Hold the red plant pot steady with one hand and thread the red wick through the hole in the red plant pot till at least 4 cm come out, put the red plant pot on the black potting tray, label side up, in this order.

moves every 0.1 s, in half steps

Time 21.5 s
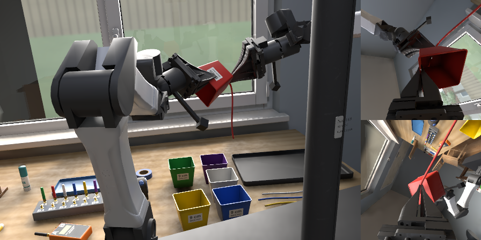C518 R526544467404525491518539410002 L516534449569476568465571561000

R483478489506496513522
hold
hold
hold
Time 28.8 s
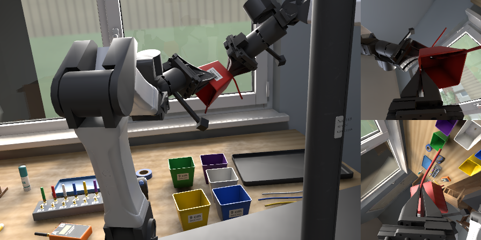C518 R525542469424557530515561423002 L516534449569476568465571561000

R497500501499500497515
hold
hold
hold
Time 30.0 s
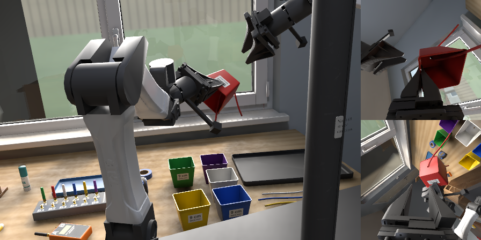C518 R538527464421552531513565425039 L523542458565480573468580550000

L550554616472466462500
R511506488 L551550618473462461500
L550552620473460461500
L548556622473458461500
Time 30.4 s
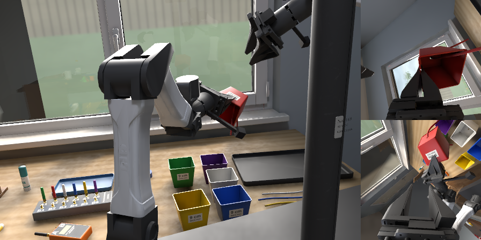C518 R539529463421555529515563424039 L533556473552487584473591531000

R505496496501498498500 L547564623472458462500
L547572623472456462500
L548580622473456465500
L549592617471454468500
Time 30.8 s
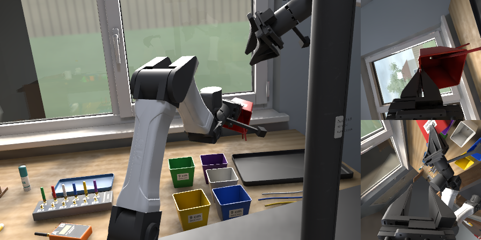C518 R539529462422555529516563424039 L540565488537491592482597517000

L550604616468454472500
L548616612466454475500
L549628603466454479500
L549638588465458484500
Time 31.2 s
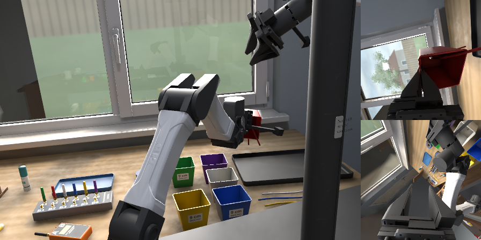C518 R539529462422555529516563424039 L551579506517499598494600502000

L551646563462462489500
L555654532458470494500
L556656506456478497500
L556656485456484502500
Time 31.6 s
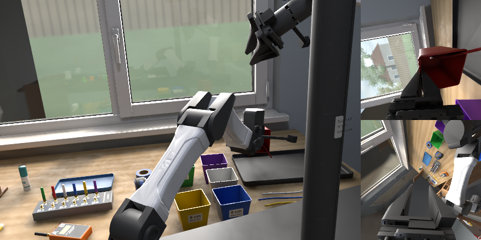C518 R539529462422555529516563424039 L561596511506514599499599486000

L549646477459490504500
L536630478466492504500
L523606484476492500500
L514578493488494497500
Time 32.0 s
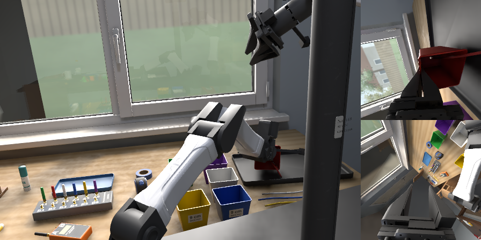C518 R539529462422555529516563424039 L568611508504528596498596472000

L508560498497494493500
L506550502
L506540502
hold
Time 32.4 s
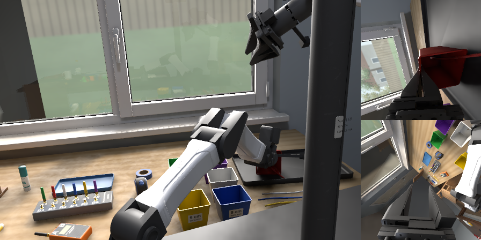C518 R539529462422555529516563424039 L568615509504527596502596472000

hold
hold
L501516498499500502500
L502500501500500500540
L502496501500500500540
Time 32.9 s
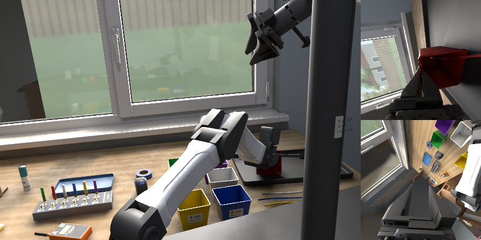C518 R539529462422555529516563424039 L568615509504526596503596473002

L502496501500500500540
L502498501500500500532
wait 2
L504494498501500498500
L504474483503498495500
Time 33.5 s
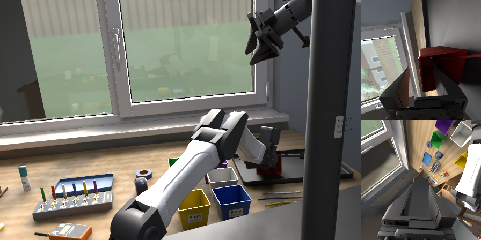C518 R539529462422555529516563424039 L568615509504526596503596474056

L503450466506498492500
L502436443
L505414431
L511382430
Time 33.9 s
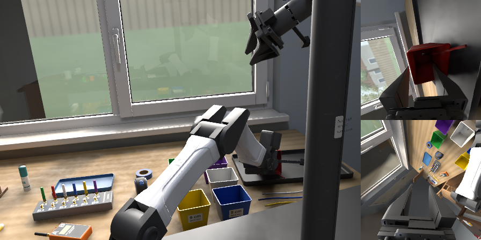C518 R539529462422555529516563424039 L567618502503531595500595469056

L510366435
L504366440512496489500
L496380445507496493500
L492400454
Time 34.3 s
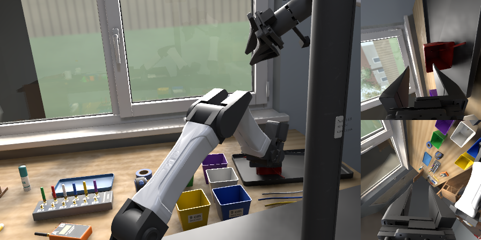C518 R539529462422555529516563424039 L568604492504528596502596472056

L490422464501496498500
L490450476
L491474484
L491490489496496502500
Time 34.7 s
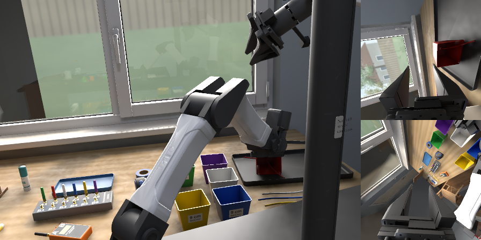C518 R539529462422555529516563424039 L568595489504526597504597474056

hold
hold
hold
hold
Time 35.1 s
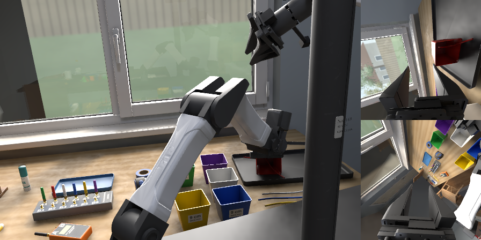C518 R539529462422555529516563424039 L567596488503527596503596473056

hold
hold
hold
hold
